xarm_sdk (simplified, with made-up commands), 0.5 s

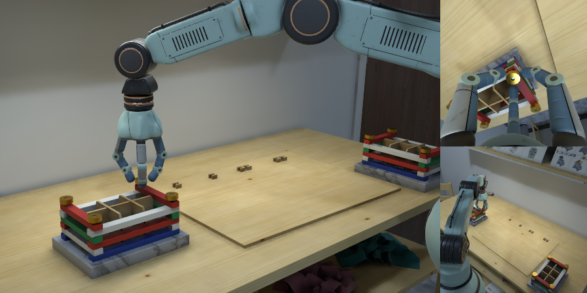R 547 415 114, 0 -1 -100, -88 -47 1, 34, tips 0 -25 146, 22 12 147, -22 13 146. Base. Camera -397 1043 514, 71 -64 -28, -67 -75 1
arm.set_servo_cartesian([547.2, 414.9, 113.5, 179.5, -0.3, -61.7])
arm.set_gripper_position(202)
arm.move_thumb(0.0, -24.6, 146.4)
arm.move_index(21.8, 12.2, 146.8)
arm.move_middle(-21.6, 12.6, 146.3)
base.move(0.0, 0.0, 0.0)

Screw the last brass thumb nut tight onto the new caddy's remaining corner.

arm.set_servo_cartesian([548.2, 415.0, 113.6, 179.6, -0.3, -66.0])
arm.set_gripper_position(132)
arm.move_thumb(0.0, -22.4, 146.5)
arm.move_index(13.9, 8.1, 147.0)
arm.move_middle(-15.4, 8.5, 146.4)
